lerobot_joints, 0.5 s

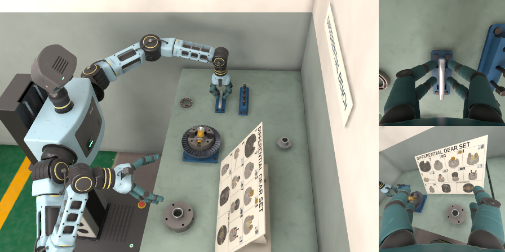R joints 23 63 22 141 -99 83 -44, 435 -247 312, 80 37 -48, 22 -92 -33, 112, tips 19 -66 131, 19 66 131, -19 66 131, -19 -66 131. L joints 101 47 -116 54 -73 80 4, 577 426 36, 0 0 -100, 100 0 0, 19, tips 19 18 130, 19 -17 130, -19 -18 130, -19 17 130. Torso joints 612. Base. Camera 698 -809 1223, -16 64 -75, 99 14 -8
{"right_j1.pos": 22.7, "right_j2.pos": 62.9, "right_j3.pos": 22.2, "right_j4.pos": 140.9, "right_j5.pos": -99.4, "right_j6.pos": 83.5, "right_j7.pos": -44.4, "right_grip.pos": 100, "right_thumb_x.pos": 18.6, "right_thumb_y.pos": -65.8, "right_thumb_z.pos": 131.2, "right_index_x.pos": 18.6, "right_index_y.pos": 65.7, "right_index_z.pos": 131.2, "right_middle_x.pos": -18.6, "right_middle_y.pos": 65.7, "right_middle_z.pos": 131.2, "right_ring_x.pos": -18.6, "right_ring_y.pos": -65.7, "right_ring_z.pos": 131.2, "left_j1.pos": 100.6, "left_j2.pos": 47.1, "left_j3.pos": -116.2, "left_j4.pos": 54.2, "left_j5.pos": -73.1, "left_j6.pos": 79.5, "left_j7.pos": 4.0, "left_grip.pos": 17, "left_thumb_x.pos": 18.6, "left_thumb_y.pos": 18.1, "left_thumb_z.pos": 130.5, "left_index_x.pos": 18.6, "left_index_y.pos": -16.8, "left_index_z.pos": 130.2, "left_middle_x.pos": -18.6, "left_middle_y.pos": -17.8, "left_middle_z.pos": 130.1, "left_ring_x.pos": -18.6, "left_ring_y.pos": 17.0, "left_ring_z.pos": 130.2, "t1.pos": 611.6, "forward.pos": 0.0, "left.pos": 0.0, "turn_left.pos": 0.0}

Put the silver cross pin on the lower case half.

{"right_j1.pos": 22.7, "right_j2.pos": 62.9, "right_j3.pos": 22.2, "right_j4.pos": 140.9, "right_j5.pos": -99.5, "right_j6.pos": 83.5, "right_j7.pos": -44.4, "right_grip.pos": 100, "right_thumb_x.pos": 18.6, "right_thumb_y.pos": -65.8, "right_thumb_z.pos": 131.2, "right_index_x.pos": 18.6, "right_index_y.pos": 65.7, "right_index_z.pos": 131.2, "right_middle_x.pos": -18.6, "right_middle_y.pos": 65.7, "right_middle_z.pos": 131.2, "right_ring_x.pos": -18.6, "right_ring_y.pos": -65.7, "right_ring_z.pos": 131.2, "left_j1.pos": 99.6, "left_j2.pos": 46.9, "left_j3.pos": -116.2, "left_j4.pos": 53.9, "left_j5.pos": -73.0, "left_j6.pos": 78.7, "left_j7.pos": 3.8, "left_grip.pos": 0, "left_thumb_x.pos": 18.6, "left_thumb_y.pos": 4.6, "left_thumb_z.pos": 127.5, "left_index_x.pos": 18.6, "left_index_y.pos": -0.1, "left_index_z.pos": 125.3, "left_middle_x.pos": -18.6, "left_middle_y.pos": -0.3, "left_middle_z.pos": 125.2, "left_ring_x.pos": -18.6, "left_ring_y.pos": 0.9, "left_ring_z.pos": 125.1, "t1.pos": 611.6, "forward.pos": 0.1, "left.pos": 0.0, "turn_left.pos": 0.0}
